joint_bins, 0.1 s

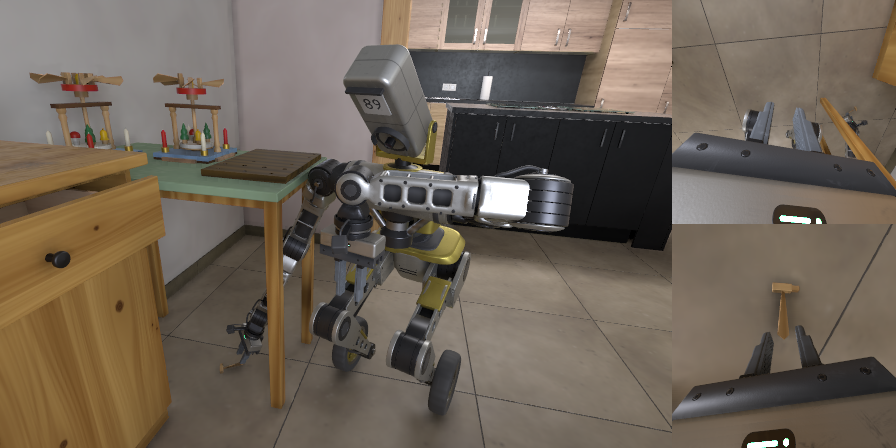R joints -9 28 -16 34 -1 -17 -130, 153 -517 60, 13 -38 -91, -49 -83 27, 32. L joints 110 24 -96 101 -71 89 76, 401 49 662, 0 0 -100, 0 -100 0, 28. Torso joints 22. Base. Camera 943 324 1032, -81 -46 -36, -51 86 4

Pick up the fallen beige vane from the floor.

136 126 126 113 128 136 126 74 128 128 128 128 128 128 128 66 128 128 128 128
